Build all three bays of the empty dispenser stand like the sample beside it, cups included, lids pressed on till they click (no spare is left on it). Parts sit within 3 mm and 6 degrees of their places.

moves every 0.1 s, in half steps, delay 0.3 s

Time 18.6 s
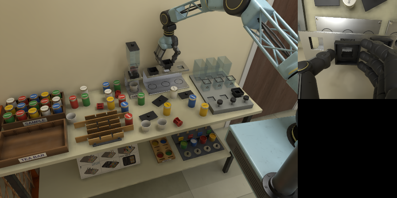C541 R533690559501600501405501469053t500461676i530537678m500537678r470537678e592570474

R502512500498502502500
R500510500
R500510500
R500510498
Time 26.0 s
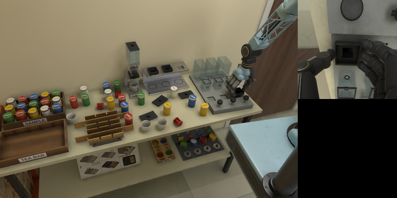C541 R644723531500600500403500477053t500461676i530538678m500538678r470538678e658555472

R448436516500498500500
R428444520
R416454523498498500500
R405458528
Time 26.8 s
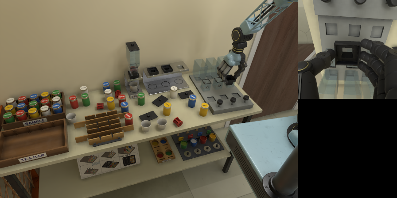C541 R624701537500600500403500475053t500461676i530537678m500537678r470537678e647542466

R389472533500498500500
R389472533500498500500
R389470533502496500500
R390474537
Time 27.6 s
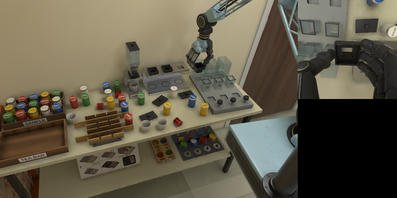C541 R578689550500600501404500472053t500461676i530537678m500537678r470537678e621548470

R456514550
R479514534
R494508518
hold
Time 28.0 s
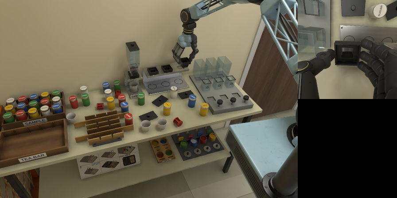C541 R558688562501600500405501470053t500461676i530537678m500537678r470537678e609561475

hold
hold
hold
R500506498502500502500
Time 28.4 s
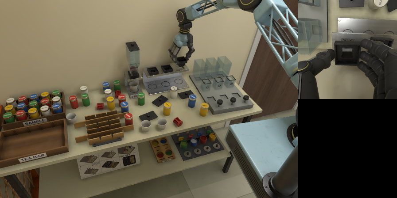C541 R555690567501600501405501469053t500461676i530537678m500537678r470537678e606567477

R500510498
R500510498504500502500
R500510500
R500510498
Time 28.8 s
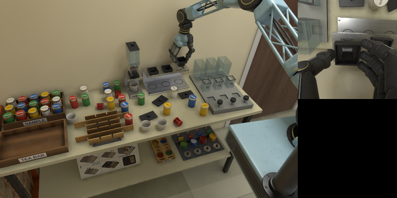C541 R555691567500600502405500469053t500461676i530537678m500537678r470537678e607567477

R500512500
R500512500
R500512500
R502510500
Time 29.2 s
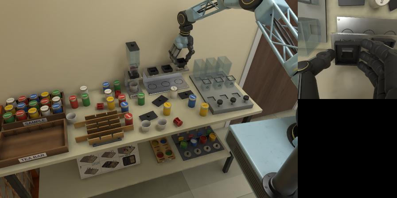C541 R555693567499600503405500469053t500461676i530537678m500537678r470537678e607567477

R502510500
R500510500
R500512500
R500512500
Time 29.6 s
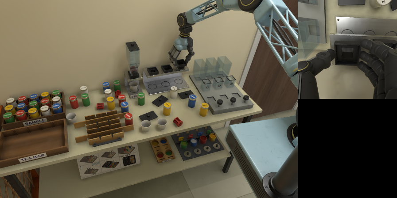C541 R555696567499600503405500469053t500461676i530537678m500537678r470537678e607568478

R500512500
R500510500
R500512498
R500510498
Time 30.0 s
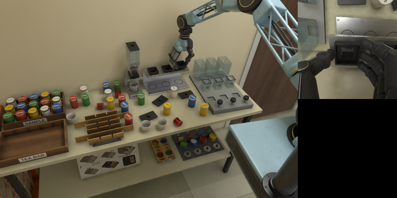C541 R556698567499600503405500469053t500461676i530537678m500537678r470537678e607570478

R500506498
hold
hold
Rt500505499i500497499m500497499r500497499
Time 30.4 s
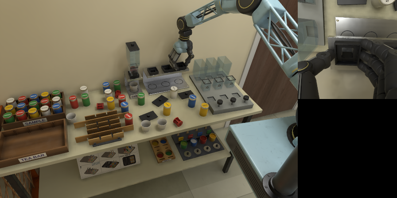C541 R555700566499600503405500469053t500461676i530537678m500537678r470537678e606571478

Rt500499500i500499500m500499500r500499500
Ri500501500m500501500r500501500
R502500500i500501500m500501500r500501500
Rt500500499i500502500m500502500r500502500
Rt500499500i500502500m500502500r500502500
Rt500496500i500505500m500505500r500505500
Rt500496500i500506500m500504500r500504500
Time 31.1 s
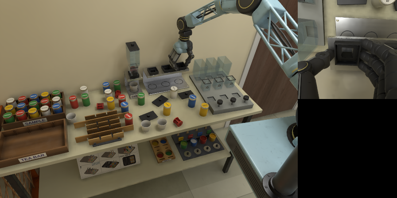C541 R556701566499600503405500469056t500459676i530538678m500539678r470539678e606571478

hold
Ri500504500r500501500
R500488500
R500466500
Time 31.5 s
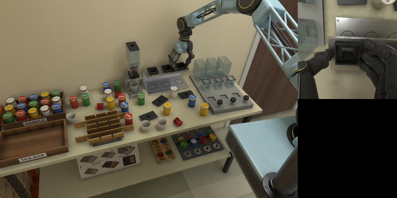C541 R556701566499600503405500469063t500456676i530543678m500543678r470543678e606571478

R503442492t500503500i500497500m500496500r500497500
R506426480t500505500i500495500m500495500r500495500
R519432463498502500500m500495500
R537456443i500495500
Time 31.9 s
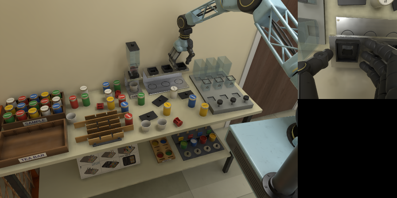C541 R556696566499600503405500469065t500455676i530545678m500543678r470543678e607569478

R564490437498504500500t500501500i500499500r500499500
R589518445496504500500t500505500i500498500m500497500r500497500
R606542457496504500500t500501500i500498500m500499500r500499500
R611554465496504500500t500503500m500498500r500498500
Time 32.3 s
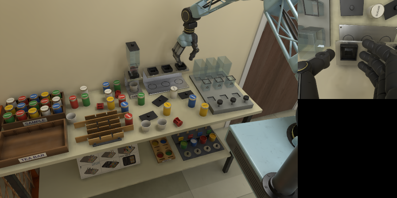C541 R561685557499600503404500470056t500459676i530540678m500538678r470538678e611554472

R607560471496504500500t500499500i500498500m500501500r500501500
R597562474496504500500
R576562480
R545554488498502498500
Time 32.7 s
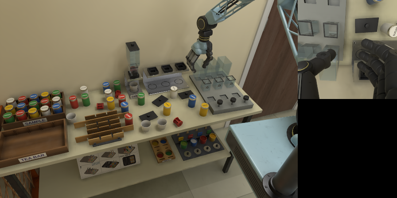C541 R583694548499600501404500473052t500461676i530538678m500537678r470537678e623547470

R521536494
R506516499
R502502500
hold
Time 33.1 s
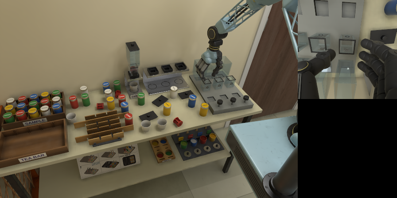C541 R597706545500600500403500475053t500461676i530538678m500538678r470538678e630551473

hold
hold
R496516500500502500500
R494532501
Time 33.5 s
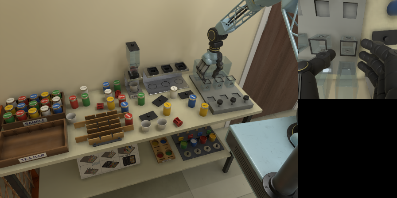C541 R597707545500600500403500475054t500461676i530538678m500538678r470538678e630552473

R494540501
R498536502
R502532500
R502528500t500501500i500498500m500498500r500498500
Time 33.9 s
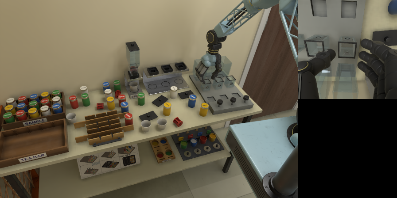C541 R596711545500600499403500476054t500461676i530538678m500538678r470538678e629555474

R500518500t500505500i500495500m500494500r500495500
Rt500508500i500492500m500491500r500491500
Rt500511500i500490500m500489500r500489500
Rt500501500i500501500m500499500r500501500
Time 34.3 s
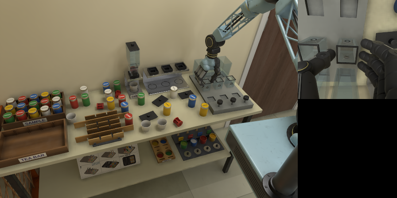C541 R596718545500600499403500476053t500461676i530537678m500537678r470537678e628560477

Rt500503499i500501500m500498499r500502500
Rt500507498i500499499m500496498r500500499
Rt500509497i500496499m500494498r500497499
R500496500
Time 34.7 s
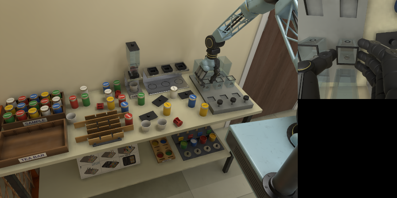C541 R596718545500600500403500476045t500464676i530532678m500533679r470531678e628560477

R498482500t500509498i500495499m500491498r500495499
R490466499
R468452497
R444446497r500497499
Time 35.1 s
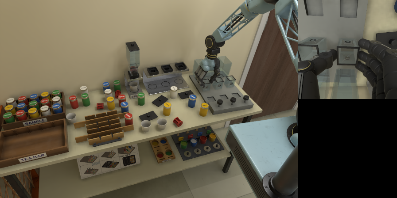C541 R596718545500600500403500476043t500466675i530532678m500533678r470531678e628560477

R422448495500498500500
R412450495
R404452494500498500500
R400454494500496500500
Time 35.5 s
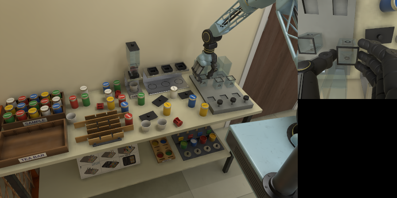C541 R588708544500600500403500476043t500466676i530531678m500533678r470530678e625554474

R394456493
R392454495
R392454493500498500500
R392454493502496500500
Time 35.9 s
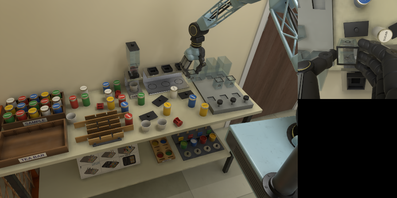C541 R567698543500600500403500474043t500466676i530531678m500533678r470530677e615551471

R392456495
R390458499500498500500
R389462505500498500500
R391468513500496500500
